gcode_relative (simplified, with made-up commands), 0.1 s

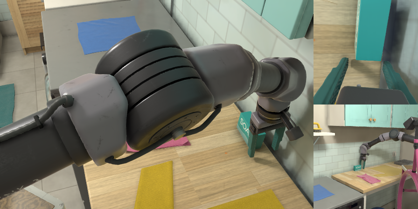R 630 597 880, 10 9 -99, 74 65 14, 58. Camera 600 5 1514, -32 66 -68, 89 45 2

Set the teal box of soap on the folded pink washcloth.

G91 G1 X-5.8 Y5.7 Z0.4
